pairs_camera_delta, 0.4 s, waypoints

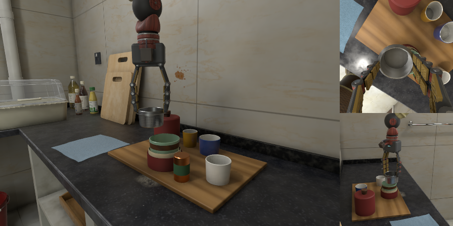R -58 -23 601, 2 98 20, 100 0 -6, 77. Camera 281, -1 -98 -19

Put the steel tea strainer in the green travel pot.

position x=+34 y=+21 z=-37 rotation rx=-0.5 ry=-3.7 rz=-0.7 grip=-5
